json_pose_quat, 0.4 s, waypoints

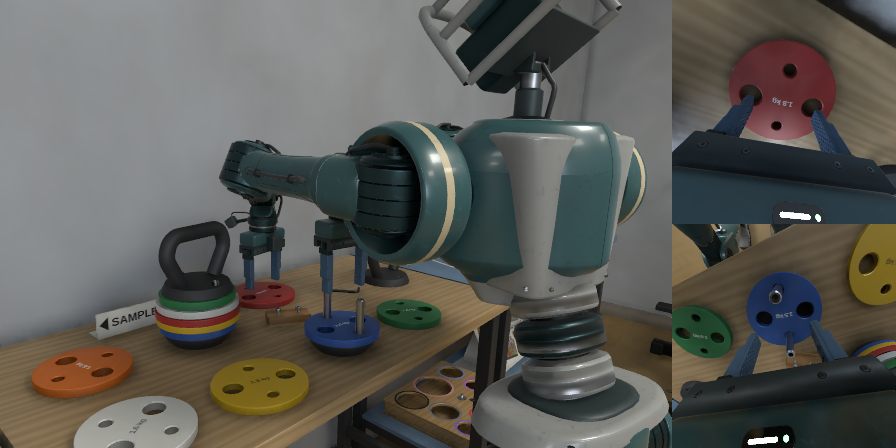R 299 122 124, 0 0 -100, -13 99 0, 70. L 609 143 45, 0 -1 -100, 41 -91 1, 81. Base. Camera -423 622 412, 82 -54 -20, -55 -84 3
{"right": {"position": [0.299, 0.122, 0.124], "rotation": [0.000, 0.063, -0.998, 0.000], "gripper": 0.070}, "left": {"position": [0.609, 0.143, 0.045], "rotation": [0.003, 0.978, 0.210, 0.001], "gripper": 0.081}, "base": [0.000, 0.000, 0.000]}

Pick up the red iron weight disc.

{"left": {"position": [0.609, 0.147, 0.015], "rotation": [0.004, 0.977, 0.212, 0.002]}}
